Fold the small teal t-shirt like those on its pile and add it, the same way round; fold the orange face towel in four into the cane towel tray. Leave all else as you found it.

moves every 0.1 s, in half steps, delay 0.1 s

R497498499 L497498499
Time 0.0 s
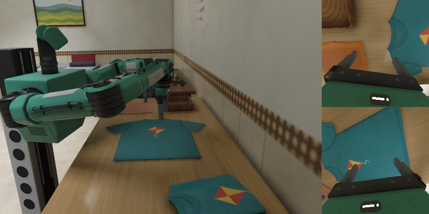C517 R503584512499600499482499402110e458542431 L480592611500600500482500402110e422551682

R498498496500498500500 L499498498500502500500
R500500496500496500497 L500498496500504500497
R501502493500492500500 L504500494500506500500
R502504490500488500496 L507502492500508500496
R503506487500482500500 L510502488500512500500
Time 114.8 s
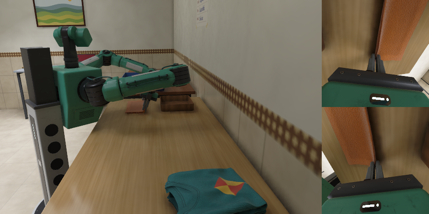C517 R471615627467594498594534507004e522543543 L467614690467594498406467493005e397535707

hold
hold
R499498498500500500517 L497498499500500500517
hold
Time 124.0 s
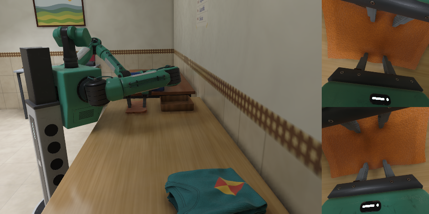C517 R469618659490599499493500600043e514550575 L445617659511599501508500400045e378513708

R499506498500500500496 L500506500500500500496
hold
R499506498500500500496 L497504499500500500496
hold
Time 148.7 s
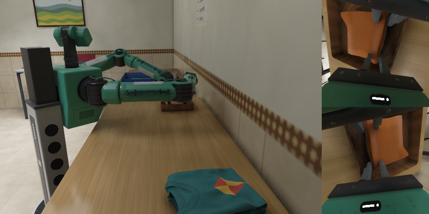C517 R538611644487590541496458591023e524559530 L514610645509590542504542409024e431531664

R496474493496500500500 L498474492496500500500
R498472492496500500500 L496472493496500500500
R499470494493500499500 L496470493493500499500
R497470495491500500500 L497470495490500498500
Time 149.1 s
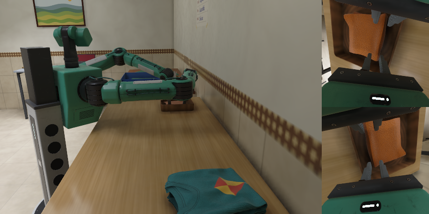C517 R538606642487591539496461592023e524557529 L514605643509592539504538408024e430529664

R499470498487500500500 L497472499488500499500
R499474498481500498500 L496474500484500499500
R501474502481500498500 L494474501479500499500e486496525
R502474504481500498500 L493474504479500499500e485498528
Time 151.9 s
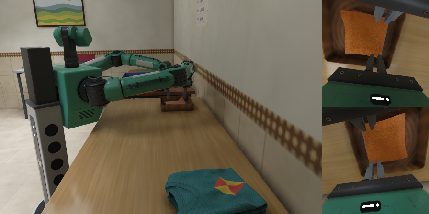C517 R538602648489599500496500600010e520547557 L513601648511599500504499400010e422534682

R496528500500500500496 L498526501500500500497
R496526500 L498528501
R497526499499500498495 L497528499500500500495
R498524501 L497524499
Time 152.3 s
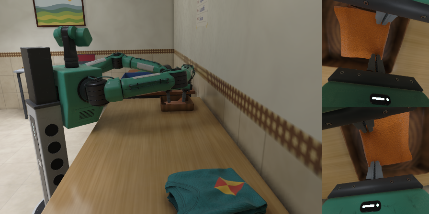C517 R538608648489599500496500600000e521550557 L514608648510599500504499400000e423538683

R498520501 L497520499
R497516499 L498514501
R497510499 L498510501
hold
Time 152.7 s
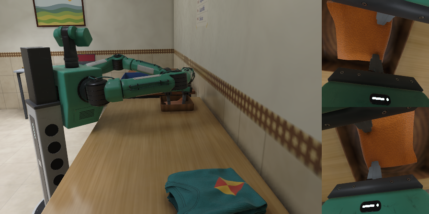C517 R538613648489599500496500600000e521553557 L514612648510599500504499400000e423541683

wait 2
R497498499 L497498499
R498496496 L496496497
R497496495 L497496495
R497496495 L496496493
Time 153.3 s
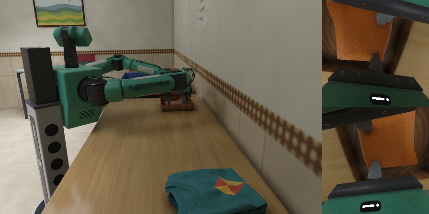C517 R538613648489599499496500600000e521553557 L514612647510599500504499400000e423541683

R497498495 L498498492
R497498495 L498498492
R496498493 L498498492
R498498492 L496498493
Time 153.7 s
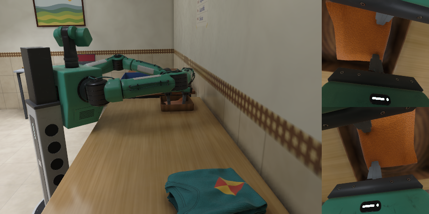C517 R538613647489599500496500600000e521553556 L514612646510599500504499400000e424541682

R499498494 L498498492e504496491
R497498495 L498498492e504496491
Le503504496
hold
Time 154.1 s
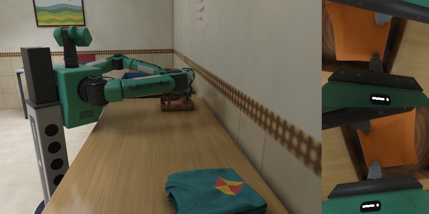C517 R538613645489599500496500600000e522553554 L514612644511599500504500400000e424540681

hold
hold
R497496499
L497496499
R498498496 L498498496
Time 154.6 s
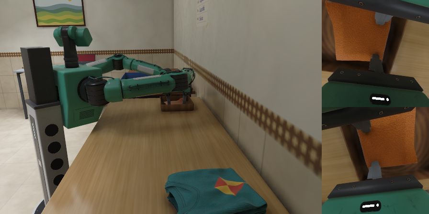C517 R538613645489599500496500600000e522553554 L514612644510599500504499400000e424540681

R497498495 L496498493
R496498493 L496498493
R497496495e499498498 L498496492
R499496494e499496498 L498498492
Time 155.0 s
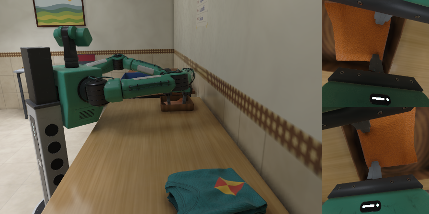C517 R538613644489599500496500600000e522553553 L514612643510599500504499400000e425540681

R499498494e499498498 L496498493
R497498495 L497498495
R497496495 L497498495
hold
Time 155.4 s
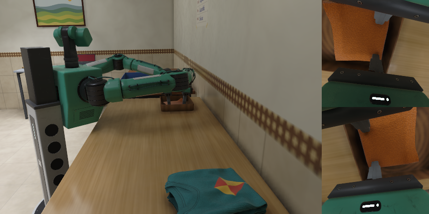C517 R538613643489599500496500600000e522552552 L514612642510599500504499400000e425540680

R497498499
hold
hold
R497494499 L497494499
R497488499 L497490499
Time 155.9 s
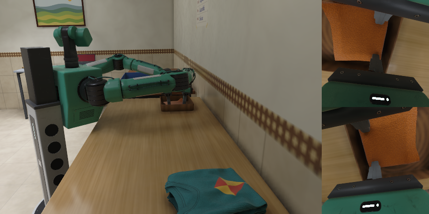C517 R538613643489599500496500600000e522552552 L514612641510599500504499400000e425540680

R496482500 L497484499
R496478500 L498480501
R498474501 L498474501
R498470501 L498468501
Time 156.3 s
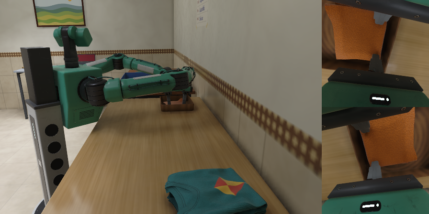C517 R538610643489599500496500600000e522551551 L514609641510599500504499400000e425539680

R497464499 L496464500
R496460497 L496460500e497480495
R495454498 L492456502
R493452495500500500511 L488454504500500500511
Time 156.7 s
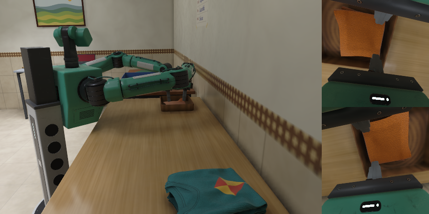C517 R538603642489599500496500600000e522548551 L514602641510599500504499400000e424535680

R488452490e496476493 L479454506
R486452485500500500519 L471454505500500500515
R482456482 L467458506
R481462480500502500511 L465464506500500500511
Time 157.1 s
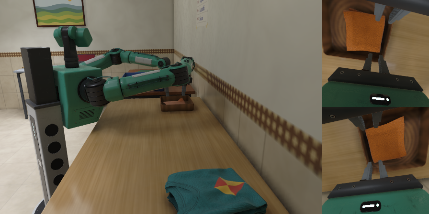C517 R536593641489599500496500600021e521543549 L510593642511599500504499400022e421530682

R480474479500504500500 L464474509500502500500
R480480479499506498511 L462482510501504502511e477484521
R478486475499510498500 L459486512500506504500e477488521
R475488472499514498511 L456486515500508504511e474490524
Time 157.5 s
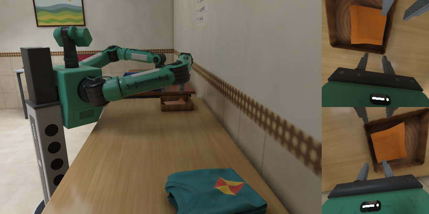C517 R533587636490599500498500600043e522540544 L503587644510599500503500400044e415525686

R471490470498516496500 L453490517500510504500e471494528
R469488466498514496511 L450490521502510504511
R467490461498514496500 L446490525499510503500
R463490458501516497511 L443490529499508503511
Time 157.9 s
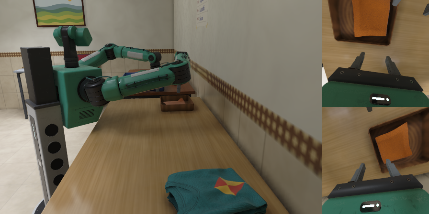C517 R527585630493600500509500600065e522539536 L494585647507600500496500400066e409523692

R462490456501516497500e497492454 L439492531500508504500
R460492453498514496511 L438492532502510504511e454494532
R457492450498514496500 L435492535502510504500e450494534
R453494447499514498511 L432494539500508504511e447500538
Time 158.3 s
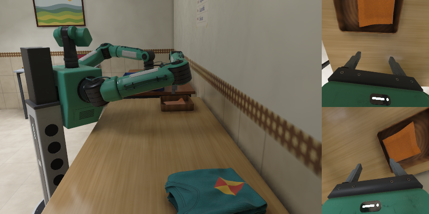C517 R520584620496600501520500598087e521537526 L481584654505600499489500401088e398522700

R453494447499514498500 L430496540500508504500e445502537
R455496447499514498511 L431496537500508504511e443502533
R458496452499512498500 L438496533500508504500
R462496456499510498500 L446498530
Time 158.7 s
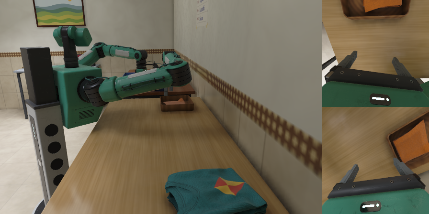C517 R511583609498600501531500595109e520537515 L467583662503600499483500401110e386521708

R468498463497508499500 L453498526501504502500
R473498469497506499500 L462498522501504502500
R479498477499506498500 L472498516499504503500
R487498484 L479500511
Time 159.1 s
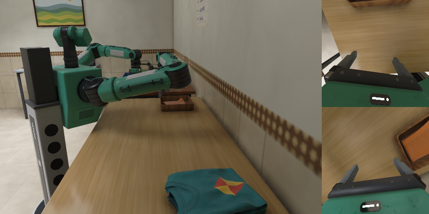C517 R504583600499600500537500593109e519538508 L457583667501600500479500402110e376522713

R494498492
hold
L498498501
hold
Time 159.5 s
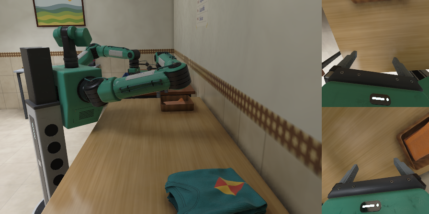C517 R503583598500600501538500592109e518538506 L455583669500600499478499402110e374523714

hold
hold
hold
hold
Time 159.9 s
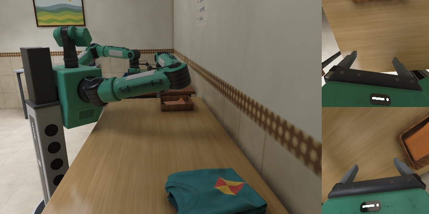C517 R503583598500600500538500592109e518538506 L455583669500600499478499402110e374523714

hold
hold
hold
hold
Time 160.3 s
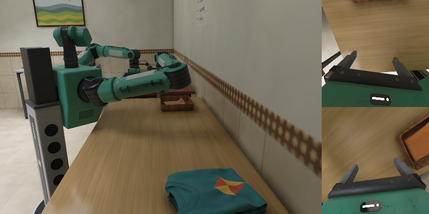C517 R503583598500600500538500592109e518538506 L455583669500600499478499402110e374523714

done
